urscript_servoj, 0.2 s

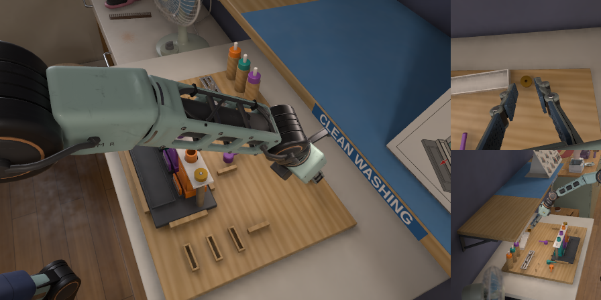R joints 34 43 15 81 5 25 -25, 718 -250 77, 57 -4 -82, -8 -100 0, 36. Torso joints 308. Base. Camera 250 -398 671, 48 41 -78, 72 -69 8
servoj([0.5855, 0.7472, 0.2543, 1.4080, 0.0888, 0.4318, -0.4402])
rq_move(189)
set_torso([0.308])
set_base([0.000, 0.000, 0.0000])

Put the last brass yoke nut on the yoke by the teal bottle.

servoj([0.5818, 0.7610, 0.2518, 1.3958, 0.0879, 0.4295, -0.4383])
set_base([0.000, 0.000, 0.0001])
